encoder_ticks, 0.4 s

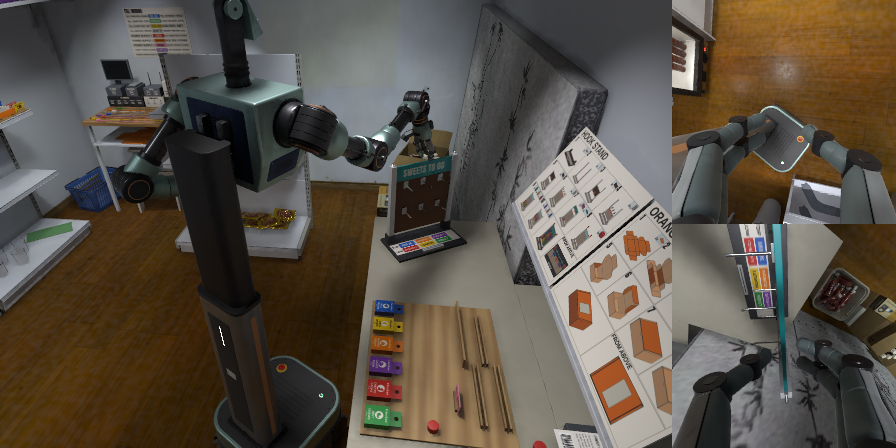R joints 53 -4 57 -9 -93 -59, 721 -226 1181, 30 -11 -95, 49 87 6, 26, tips 0 -22 145, 12 21 146, -12 21 147. L joints -55 10 133 0 -98 -142, 53 293 971, -34 14 -93, 82 52 -22, 39, tips 0 29 146, 12 -28 146, -12 -28 147. Torso joints 942. Base. Camera -685 -921 1878, 65 53 -55, 62 -78 -3
2650,2002,2702,1941,989,1373,26,0,-22,145,12,21,146,-12,21,147,1426,2163,3560,2051,928,430,39,0,29,146,12,-28,146,-12,-28,147,942,0,0,2048

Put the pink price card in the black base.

2639,2019,2730,1960,977,1409,22,0,-18,144,12,19,146,-12,18,146,1425,2161,3561,2049,929,429,40,0,29,146,12,-28,146,-12,-28,147,942,0,0,2048
